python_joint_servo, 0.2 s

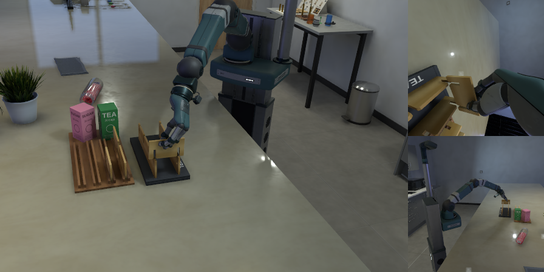R joints -10 55 59 17 -55, 846 124 1126, 46 -41 -78, 63 78 -4, 2, tips 15 37 125, 24 55 125, 7 53 125. Torso joints 763. Base. Camera 1699 691 1712, -78 -40 -48, -48 88 5
arm.servo_j([-0.180, 0.953, 1.033, 0.289, -0.955])
arm.gripper.move(0.002)
arm.move_thumb(0.015, 0.037, 0.125)
arm.move_index(0.024, 0.055, 0.125)
arm.move_middle(0.007, 0.053, 0.125)
torso.move(0.763)
base.move(0.000, 0.000, 0.000)

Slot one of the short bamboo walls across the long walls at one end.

arm.servo_j([-0.180, 0.956, 1.047, 0.271, -0.954])
arm.gripper.move(0.000)
arm.move_thumb(0.015, 0.046, 0.122)
arm.move_index(0.023, 0.052, 0.124)
arm.move_middle(0.006, 0.049, 0.123)
